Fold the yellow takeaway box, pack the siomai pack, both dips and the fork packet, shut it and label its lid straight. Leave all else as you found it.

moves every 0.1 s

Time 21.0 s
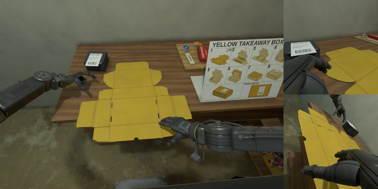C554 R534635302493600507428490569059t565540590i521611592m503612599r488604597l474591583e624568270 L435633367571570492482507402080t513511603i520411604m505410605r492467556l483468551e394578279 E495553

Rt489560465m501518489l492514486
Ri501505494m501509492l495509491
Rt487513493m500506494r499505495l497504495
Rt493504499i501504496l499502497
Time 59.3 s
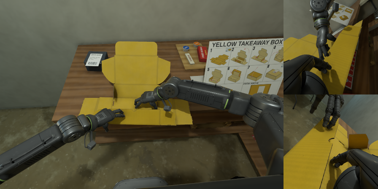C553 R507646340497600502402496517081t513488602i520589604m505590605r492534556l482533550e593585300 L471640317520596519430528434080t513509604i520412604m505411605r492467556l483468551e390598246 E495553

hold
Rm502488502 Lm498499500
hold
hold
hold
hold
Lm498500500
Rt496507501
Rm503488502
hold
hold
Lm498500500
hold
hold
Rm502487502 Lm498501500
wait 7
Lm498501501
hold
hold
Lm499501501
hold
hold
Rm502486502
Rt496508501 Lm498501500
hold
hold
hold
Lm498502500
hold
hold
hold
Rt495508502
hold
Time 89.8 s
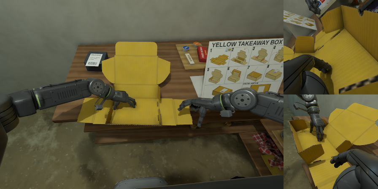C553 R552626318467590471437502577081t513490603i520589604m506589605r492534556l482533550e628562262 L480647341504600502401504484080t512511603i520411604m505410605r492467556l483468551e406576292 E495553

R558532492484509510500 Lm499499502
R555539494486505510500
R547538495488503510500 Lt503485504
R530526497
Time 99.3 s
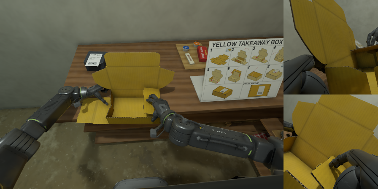C553 R512629328468588536483457589081t513489603i519581606m506589605r492534556l482533550e604601273 L462640355576565494445559440080t521509604i520411604m505410606r492467556l483468551e410601277 E495553

Lt477512493
Ri500500499 Lt475512492
Ri500501499 L502509498
Lt475512492
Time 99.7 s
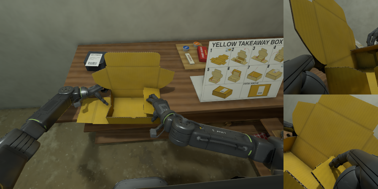C553 R512629328468588536483457589081t513489603i519581606m506589605r492534556l482533550e604601273 L462640355576565494445559440080t520509604i520411604m505410606r492467556l483468551e410601277 E495553

Ri500499501 Lt474512491
Ri500497501 Lt473512491
hold
Ri500499500 Lt472512490
Lt471512490
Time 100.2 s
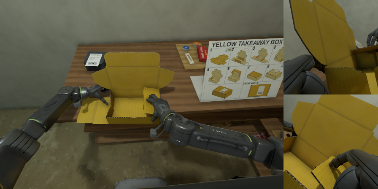C553 R512629328468588536483457589081t513489603i519582606m506589605r492534556l482533550e604601273 L462640355576565494446558440080t519510603i520411604m505410606r492467556l483468551e410601277 E495553

Lt471512489
Lt470512489
Lt469512488
hold
Ri500498500
L501510499
Ri500497501 Lt470513488
Ri500496501
hold
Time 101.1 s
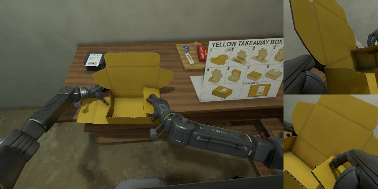C553 R512629328468588536483457589081t513489603i519582606m506589605r492534556l482533550e604601273 L462639355576564494446558439080t518510603i520411604m505410606r492467556l483468551e410601277 E495553

Ri500498500 Lt469513487
hold
Ri500499500
Rt500501500 Lt470513487
hold
Ri500498501 Lt471513488
Ri500497501
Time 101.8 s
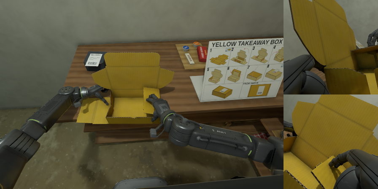C553 R512629328468588536483457589081t513489603i520581606m506589605r492534556l482533550e603601273 L462639355576564494446559439080t518511603i520411604m505410606r492467556l483468551e410601277 E495553

Lt471512489
Rt500501500
Ri500498500 Lt471511489
Lt472511490
Rt500502500
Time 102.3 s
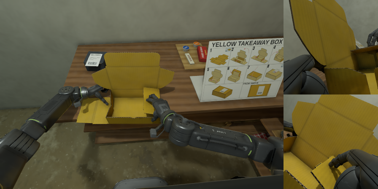C553 R512629328468588536483457589081t513490603i520581606m506589605r492534556l482533550e603601273 L462639355576565494446558439080t518510603i520411604m505410606r492467556l483468551e410601277 E495553

Ri499497501
Rt500503500
Rt500504501 Lt472511490
Ri500499500 Lt473511490
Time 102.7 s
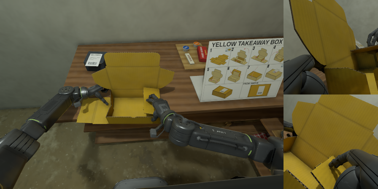C553 R512628328468588536483457589081t513492603i519580607m506589605r492534556l482533550e604601273 L462640355576565494446558440080t518510603i520411604m505410606r492467556l483468551e410601277 E495553

hold
Ri500500499 Lt474510490
Lt474510491
Ri500499500 Lt473509490
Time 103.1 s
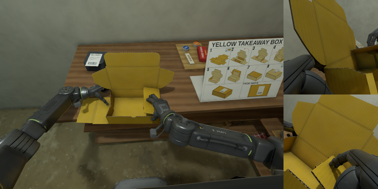C553 R512629328468588536483457589080t513493603i519582605m506589605r492534556l482533550e604601273 L462640355576564494446558440080t519510604i520411604m505410606r492467556l483468551e410601277 E495553

Rt500501500i500497501 Lt473509491
Lt472508491i499500500
Ri500496501
Lt472507491
Li501500500
Lt473507491i501501500
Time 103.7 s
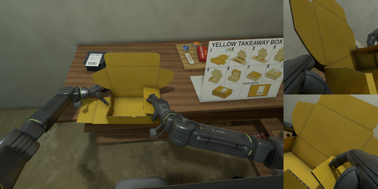C553 R512628328468588536483457589079t513493603i519581606m506589605r492534556l482533550e604601273 L462640354576565494446558440080t518510604i519410604m505410606r492467556l483468551e410601277 E495553

Lt474507492
R498503505493498497500 Lt475508492i501501500
R497506510485495494500 Lt477508493
R496509513479495490500
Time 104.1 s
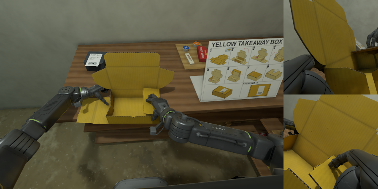C553 R512629329469589532481461590079t513493603i520580606m506589605r492534556l482533550e603600276 L462640355576565494446558439080t518510603i519412605m505410606r492467556l483468551e410601277 E495553

R496512512477496488500t499501500e486487534 Lt478508493i502498499
R502513509478499486500i499500500e487488531 Lt479508493
R511512506481501486500i500506499m499500500e492487523 Lt478508493
R519509502487498486500i501510498 Lt479509493i502497499
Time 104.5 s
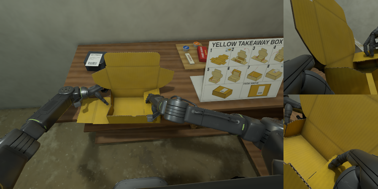C553 R513633331484599504474492596080t515492603i519579607m507591605r492534556l482533550e599595286 L462640355576565494446559440080t519509604i520412605m505410606r492467556l483468551e410601277 E495553

R524505499495493488500t496502501i501510498m498498501
R524503495501485491500t496502500 Lt480510493
R521503492505479494500m497496501
R518504493506476497500m496494501 Lt481511494
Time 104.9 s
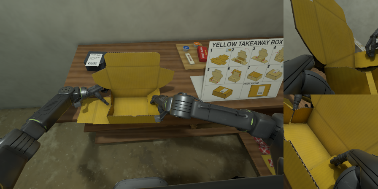C553 R520635329495600501459497591081t512494603i520589604m508594604r492534556l482533550e605590285 L462640354576565494446559440080t520508604i521410604m505410606r492467556l483468551e411601277 E495553

R516505497506474500500t499500500m496492502 Lt482511494
R514505502505474502500t501496500m496491502 Lt483511494
R512505505505473504500t501495500m497490502 Lt480511493i499500500
R512505508505474504500m497489502 Li499501500
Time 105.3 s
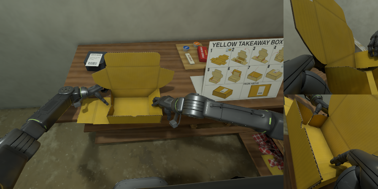C553 R524636329493600506435491576081t512492603i520589604m505595604r492534556l482533550e613583281 L462640355576565494446559440080t521508604i521410604m505410606r492467556l483468551e411601277 E495553

R512506509505474505500m498488502
R507510510504480505500
R501517509503488504500m500489502 Lt480510493
R497521506500495500500m500490502
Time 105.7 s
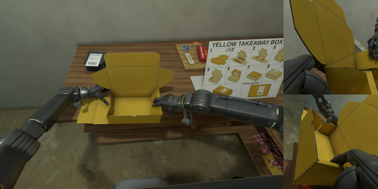C553 R527639332484598510417482552081t512489603i520589604m504589605r492534556l482533550e615578282 L462640355576565494446559440080t520509604i520413605m505410606r492467556l483468551e410601277 E495553

R497520503497499495500m500492501
R501511503493500489500 Lt480510494i501497499
R504501502489501483500 Lt481510494
R507494502487501479500m499494501 Li501497498
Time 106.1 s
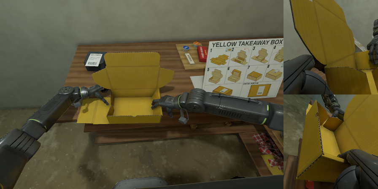C553 R526643333491599505415490551081t512489603i520589604m506589605r492533555l482533550e611579286 L462640355576565495446559440080t520509604i520412605m505410606r492467556l483468551e410601277 E495553

R508490502486501478500e485486526 Lt479510494
R508488503488500480500
R507488503489500482500m496486503
R505490502492500487500m495483503r499501501 Lt477510493
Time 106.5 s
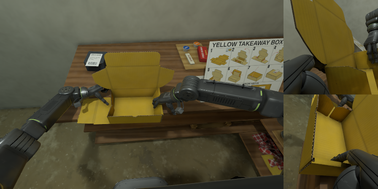C553 R530639333516598489416519551081t512489603i521591604m508598603r492533555l482532550e607574294 L462640354576565494446559440080t521508604i520411604m505410606r492467556l483468551e411601277 E495553

R505493501495501491500m495480504 Lt476511493
R505496500i499497501m495478503 Lt475512492
R506498501499501496500i499496501m494475503 Li501497498
R505503500m494474503r500501501
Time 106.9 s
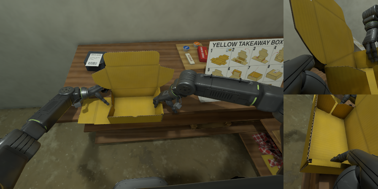C553 R530637333523596485417527550081t512489603i520590604m507598603r491533555l482533550e605573296 L463640354577564494446559440080t521507605i520411604m505410606r492467556l483468551e411601277 E495553

R503509500500501499500i499497501m495473503 Lt474513491i501497498
R502514500501501500500i499498501m495473502 Li501497498
R501516500501501501500m496474502r500502501 Lt474513491i501496498
R500518499501500501500i500502499m497476501 Lt474512491i501496498
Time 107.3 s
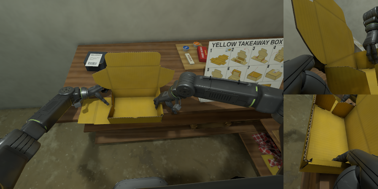C553 R530639334521597487417525550081t512489603i519586605m505591604r492534555l482533550e605574296 L462640354576564494446559440080t520507604i519411604m505410606r492467556l483468551e410601277 E495553

R500521498500500500500i501503499m497477501 Lt473512491i501496498
R500520498500500499500r500501502 Li502496498
R500517498m497478502r500501503 Li502496498
hold
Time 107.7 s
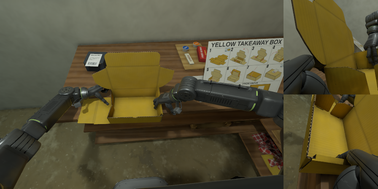C553 R529642335516598490416518552081t512489603i520589605m505588604r492534555l482533550e605576295 L462640355576564494446559440080t519507604i519410604m505410606r492467556l483468551e410601278 E495553

Li503496498
Rm497480502 Lt473512491i503496498
R500512498r499501502
R501506500495498493500m497481503
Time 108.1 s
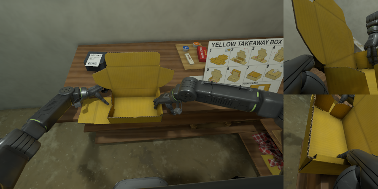C553 R529642335515598491417517552081t512489603i520589604m505588605r492534555l482533550e606576294 L462640355576564494446559440080t519507604i520409603m505410606r492467556l483468551e410601278 E495553

R501498502495497493500 Lt473512490i503497498
R502493503495496492500m497481503r499502502 Lt472512490i503497498
R502489504496497492500 Lt471512489
R502489504496498492500m498483501r499502502 Lt470513489i502497498
